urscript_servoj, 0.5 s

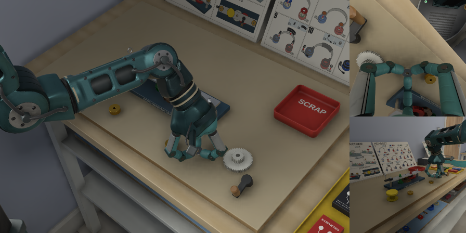R joints 52 6 81 -37 -70 -109, 253 -326 31, 0 0 -100, 42 91 0, 17, tips 0 -18 136, 14 8 136, -14 8 136. Torso joints 813. Base. Camera -441 -454 894, 67 16 -72, 13 -99 -9
servoj([0.9120, 0.1091, 1.4055, -0.6501, -1.2262, -1.9096])
rq_move(225)
set_thumb([0.000, -0.018, 0.136])
set_index([0.014, 0.008, 0.136])
set_middle([-0.014, 0.008, 0.136])
set_torso([0.813])
set_base([0.000, 0.000, 0.0000])

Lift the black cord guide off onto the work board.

servoj([0.9215, 0.1066, 1.3295, -0.6789, -1.1631, -1.8553])
rq_move(251)
set_thumb([0.000, -0.016, 0.135])
set_index([0.011, 0.007, 0.134])
set_middle([-0.011, 0.006, 0.134])
set_base([0.000, 0.000, -0.0004])
